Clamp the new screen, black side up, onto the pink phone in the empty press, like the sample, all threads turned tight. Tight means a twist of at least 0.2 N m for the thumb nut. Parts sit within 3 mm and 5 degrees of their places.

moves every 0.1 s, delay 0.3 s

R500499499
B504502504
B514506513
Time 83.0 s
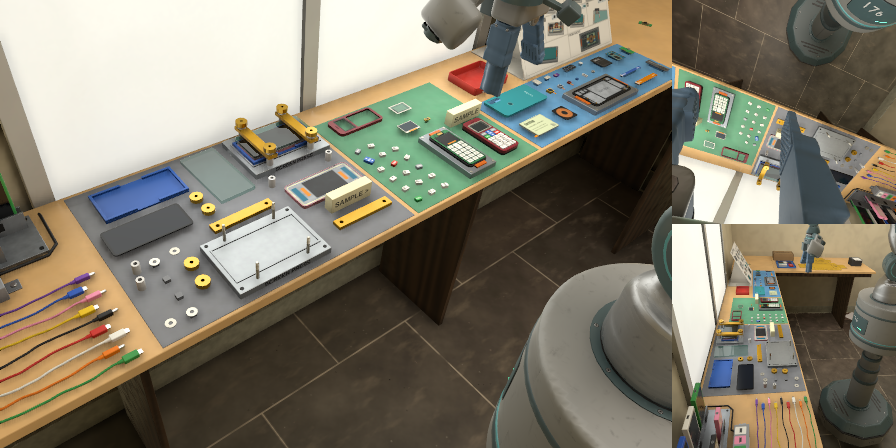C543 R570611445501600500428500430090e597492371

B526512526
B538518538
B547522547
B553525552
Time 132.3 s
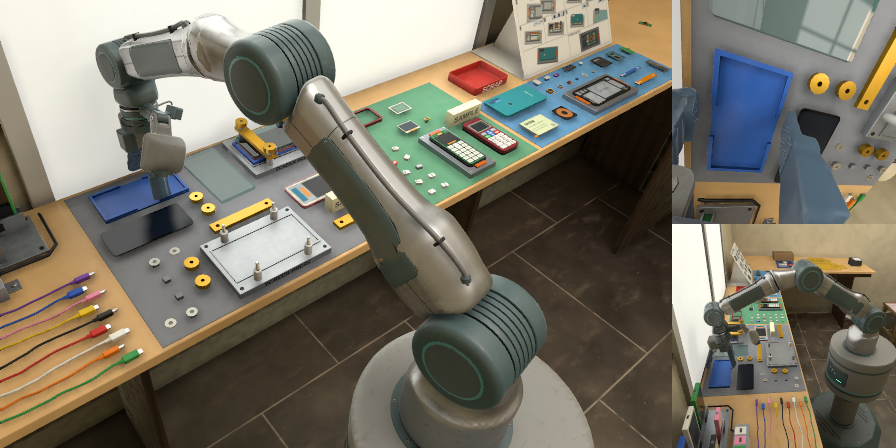C543 R433684460512598485561481423090e493588410

R500501499501501500500
R499503499
R499505499
R499506499
R500505499
R500503499
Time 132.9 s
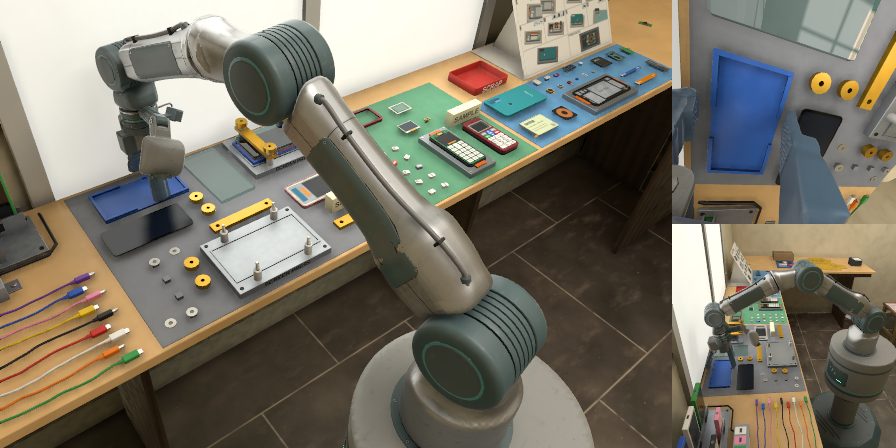C543 R432686460512598486561482423090e492588410

R500502499
hold
hold
R501499499500500500487
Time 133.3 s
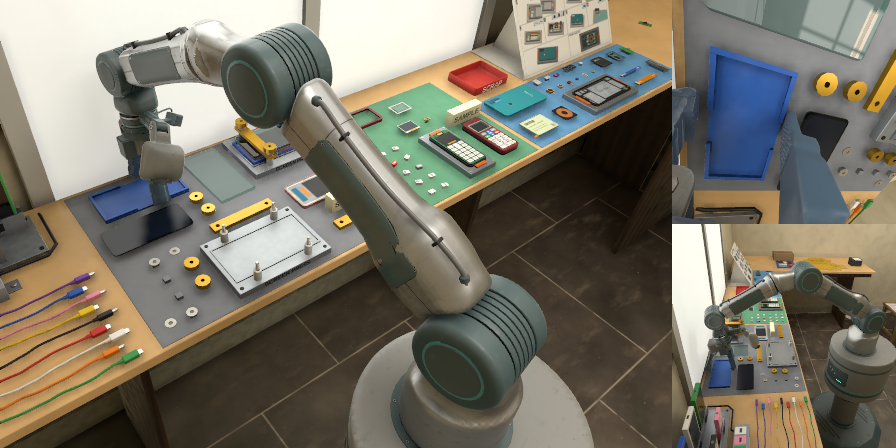C543 R432688460512598486561482423090e492589410

hold
hold
hold
hold
hold
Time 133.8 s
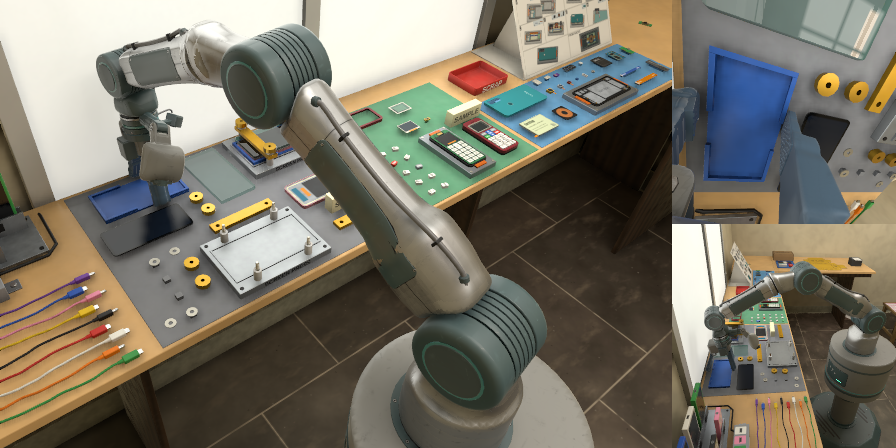C543 R432689460512598486561482423084e492590411

R501489498500500500494
R504478497
R516468490
R530465482
R539471477
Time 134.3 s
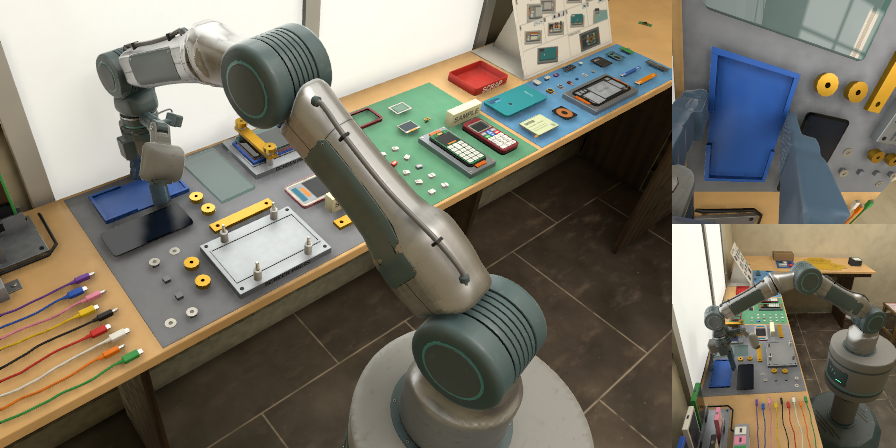C543 R432688460512598486561482423082e492589410

R542483475
R542493474
R542497474
R543499474
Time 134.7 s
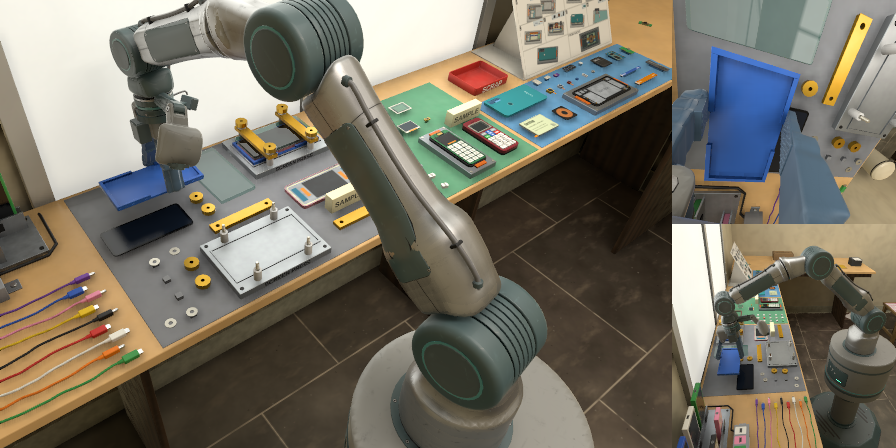C543 R443675454511598486561483422082e502574404

R544499474
R543499474
R543498474
R543498474
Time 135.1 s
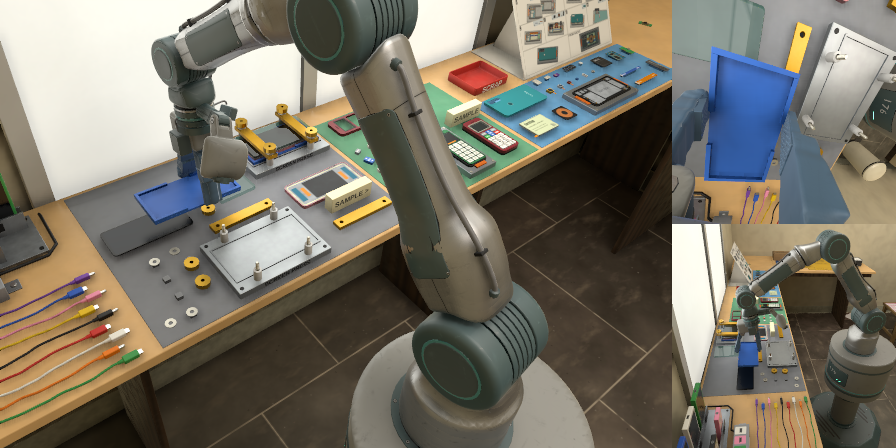C543 R462673444511598486561482423082e514561396

R542498475
R538499477
R531499481
R521502487
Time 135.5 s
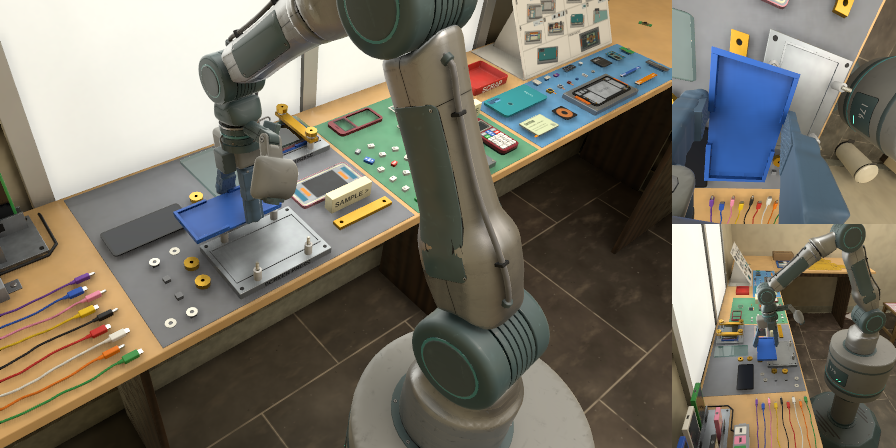C543 R481673434511598486561482423082e526552387

R511506493
R504515497
R501521499
R501517499
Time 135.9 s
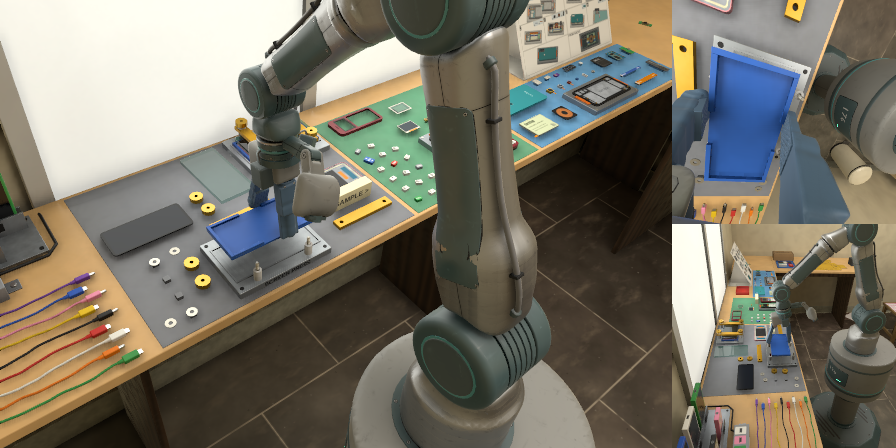C543 R494673427511598486561482423082e534547381

R500509499
R500503499
hold
hold
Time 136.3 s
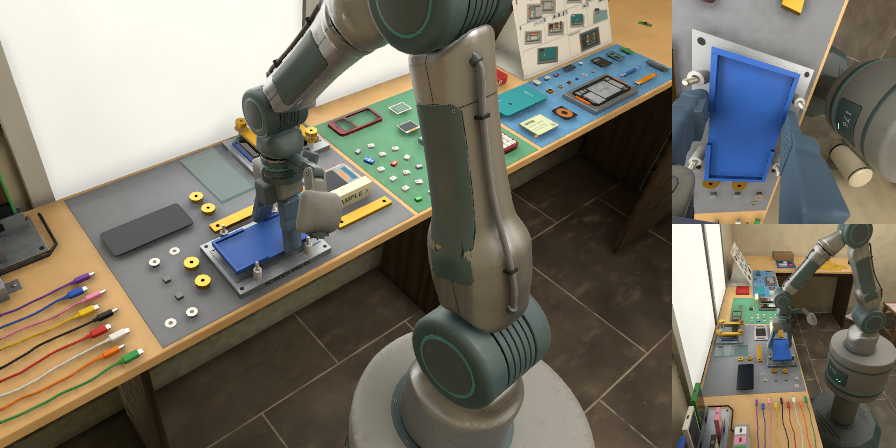C543 R496681426512598485561481423082e531549385

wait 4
R500500499
R500501499
R500502499
R501502499
R501502499
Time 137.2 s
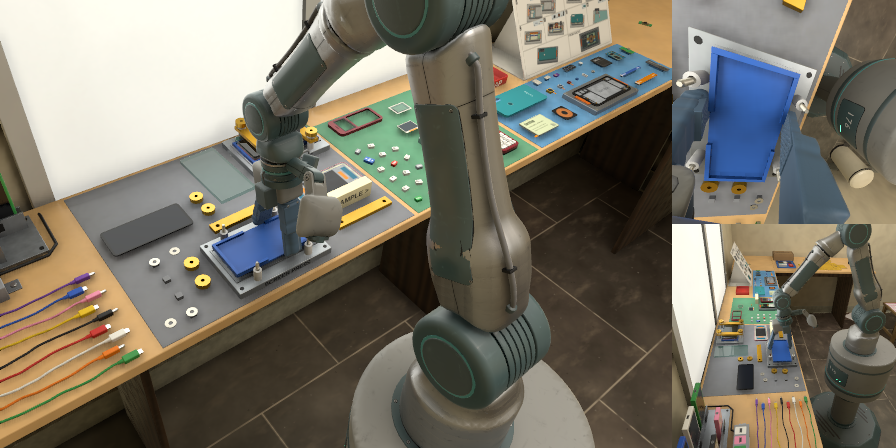C543 R496683426512598486561482423082e530550385

hold
R500500499
hold
hold
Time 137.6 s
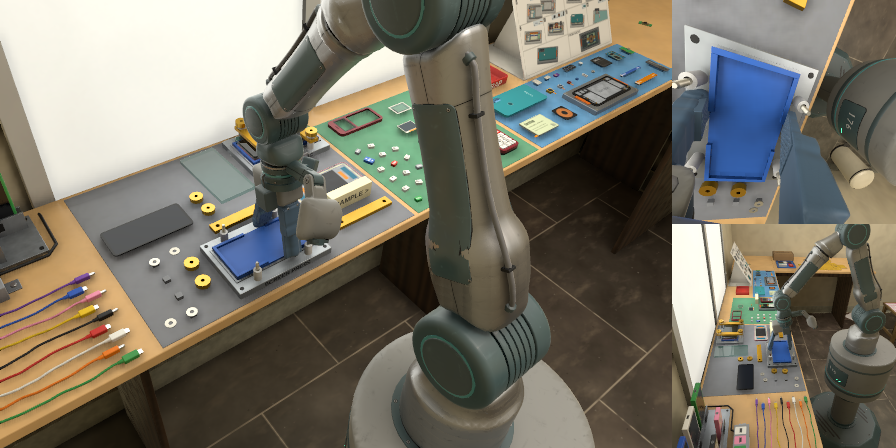C543 R496684426512598486561482423082e530550386

R500499499499499500510
R500499499499499500505
R501499499500500500500
R501499499
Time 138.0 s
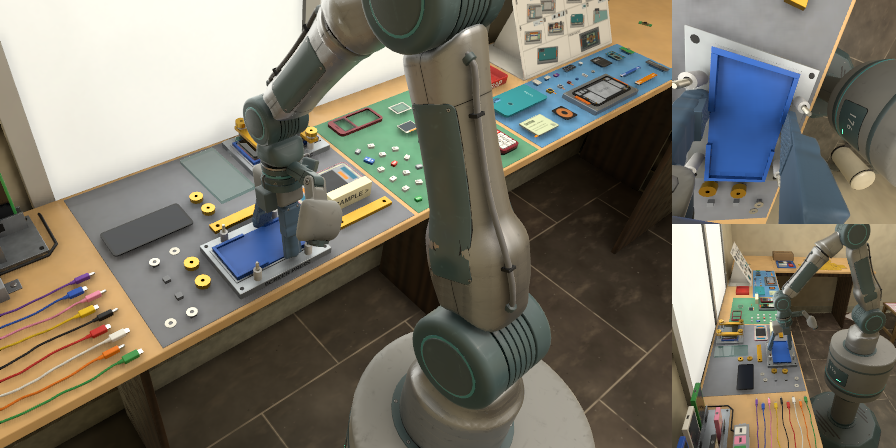C543 R496684426511598486561482423082e530550386

hold
hold
hold
hold
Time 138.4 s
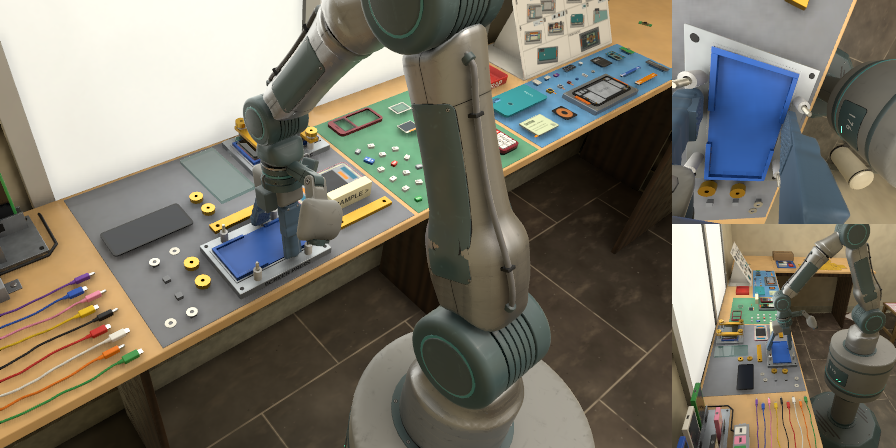C543 R496684426511598486561482423087e530550386

R501498499
R501496498
R501488498
R501480499
R500476499
R500478501500503500503
R500486509501512501500
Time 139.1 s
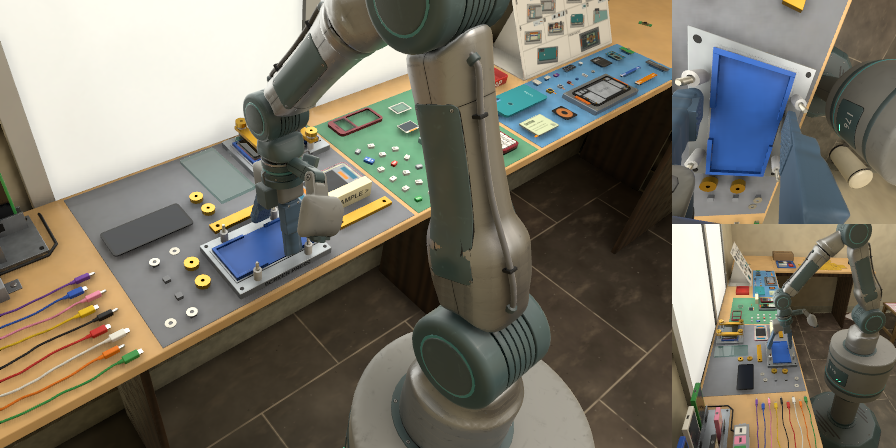C543 R496682426511598485561482423087e531549385

R501495518502522501500
R501499525503530501500
R500500529504535501500
R501499530505537501500
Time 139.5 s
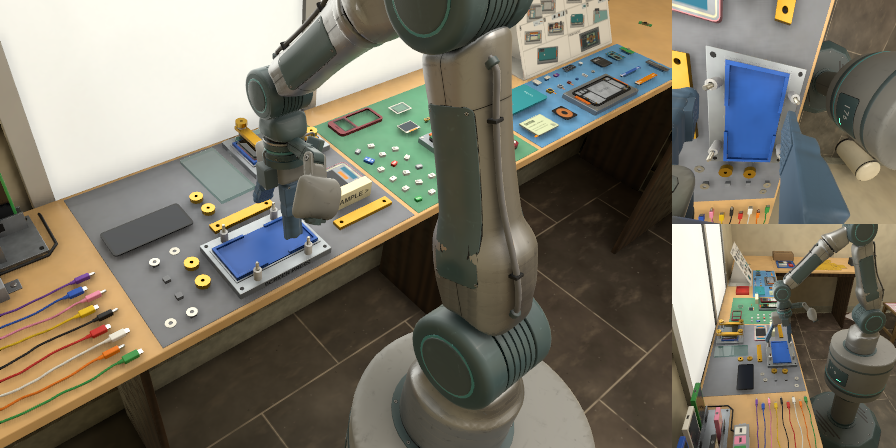C543 R496674429509599485551483416090e535547381

R501498530505537500500
R502499530505536499500
R502501530505536499500
R502507531505536499500
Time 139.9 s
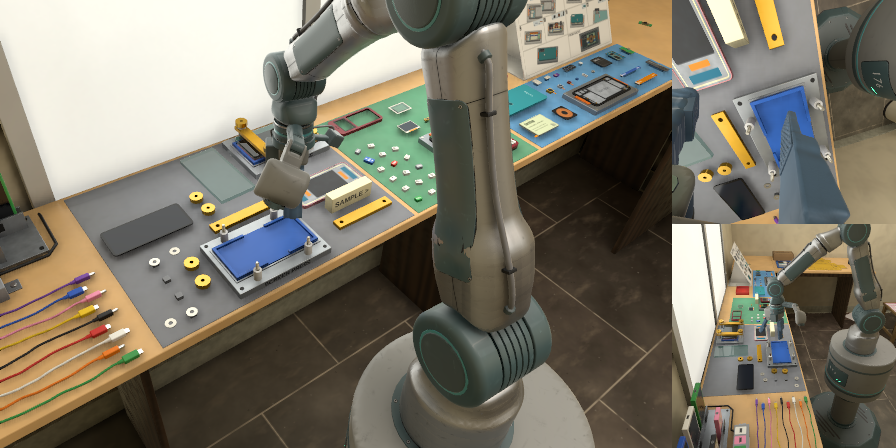C543 R496674441501599489502489401090e535549386

R502515530504536498500
R502521527504533497500
R501522522503527498500
R501514514503518499500
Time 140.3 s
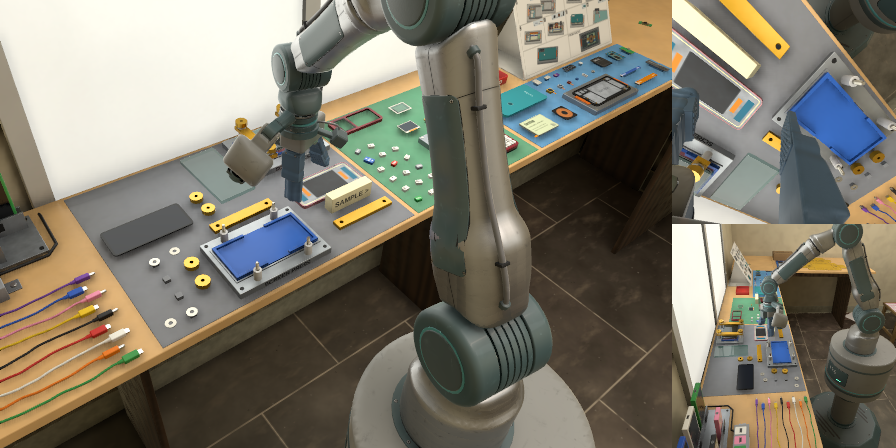C543 R496676453498600495456495411090e534551393

R501505507502509499500
R501500501501503500500
hold
hold
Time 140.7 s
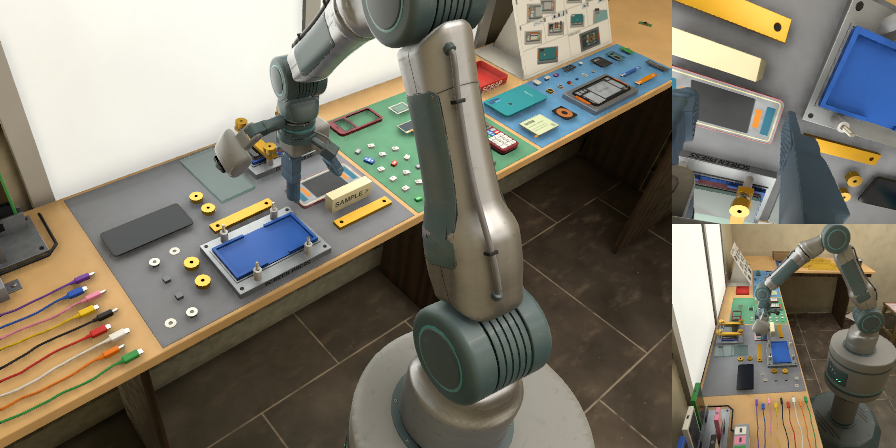C543 R496685464501600499423500437090e531557401

hold
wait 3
R500501499
R501503499
R501505499
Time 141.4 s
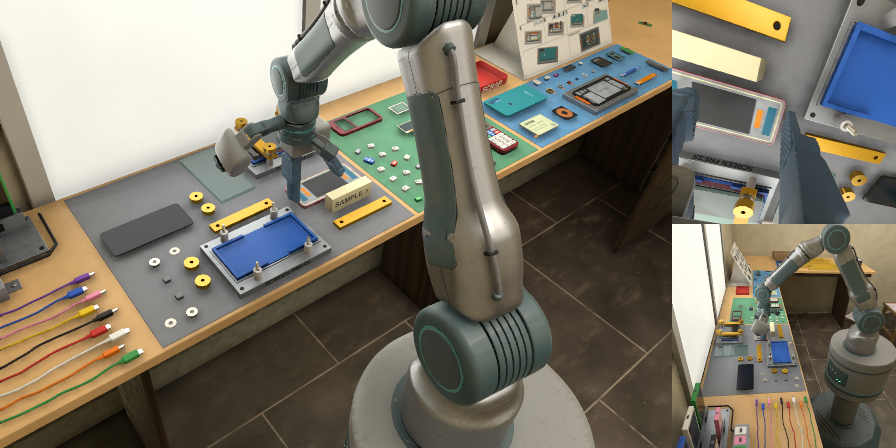C543 R496685464500600500422500438090e530557402

R501505499
R500504499
R500502499
R500501499
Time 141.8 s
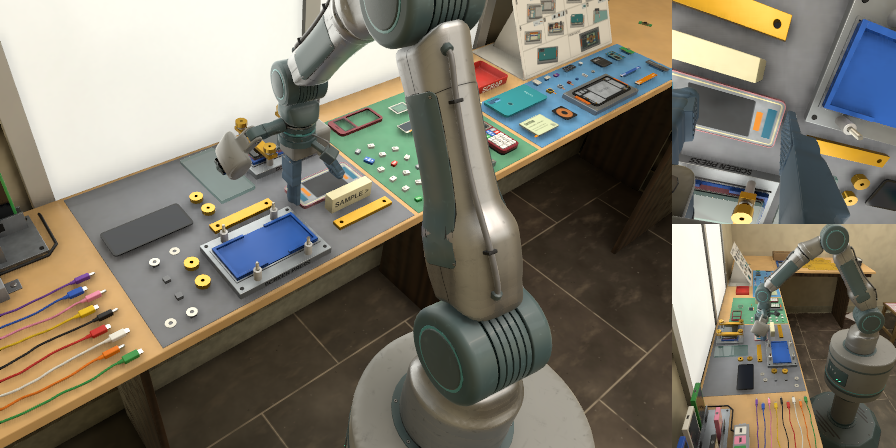C543 R496687464500600500422500438090e530558402

R501500499
R502499501
R504499503
R506499504
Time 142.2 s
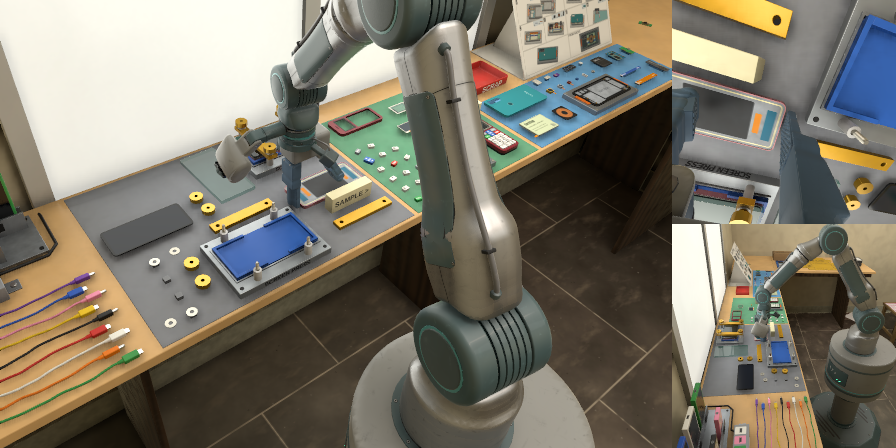C543 R496688464500600500422500438090e529558403

R507499505
R506498504
hold
R501498500
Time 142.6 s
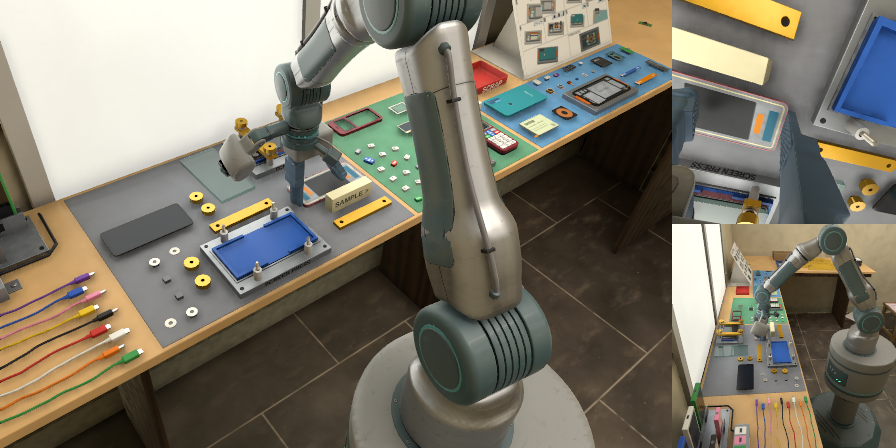C543 R498689466500600500422500438090e530559404

hold
R500498498
R499497498
R499497498
hold
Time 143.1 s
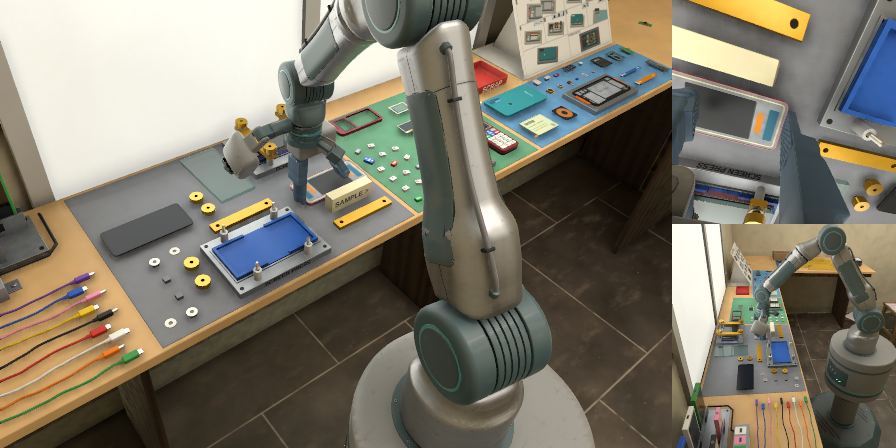C543 R499688467500600500422500438090e531559405

hold
R500490499
R502480499500496500490
R506475501499485501500
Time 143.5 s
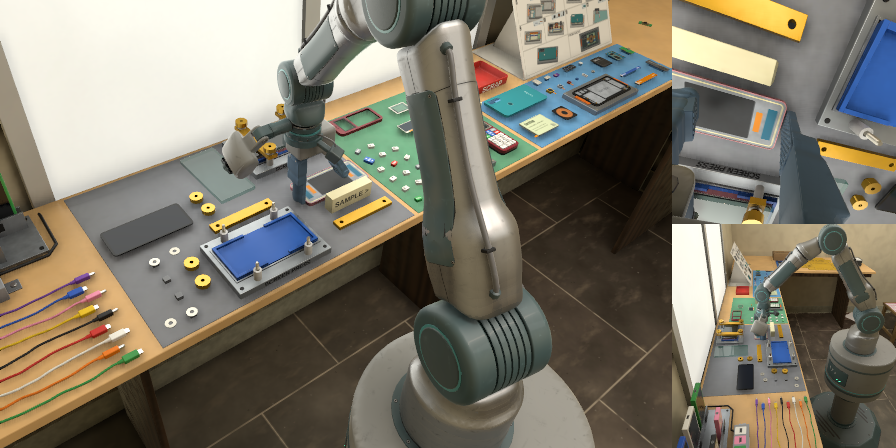C543 R498688467500600500422500438090e531559405

R511477503498474502500
R515486504497468502500
R516494503496466502500
R516498504496465502500
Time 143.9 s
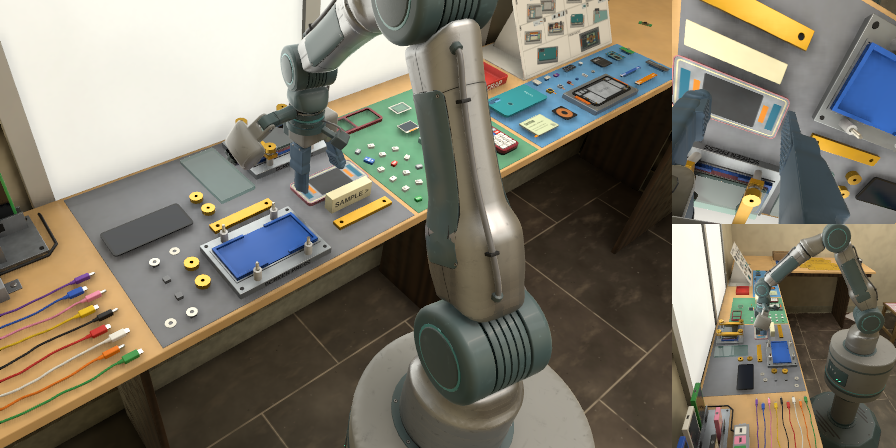C543 R499682467500600499428499430081e533556402

R516499504496464501500
R516499503496464500500
R516499503496464500500
R517499503496464499500
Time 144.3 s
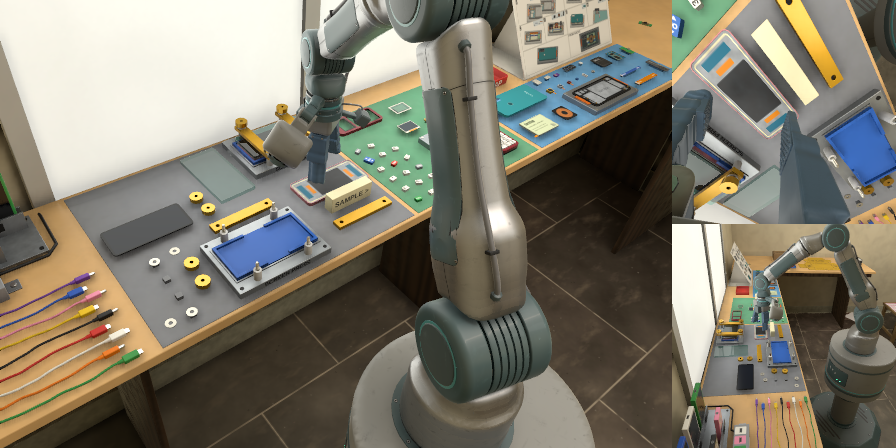C543 R507678470498600492478492403080e536556403

R517499504496465499500
R515498504497469498500
R513498503497474498500
R508500501498483499500
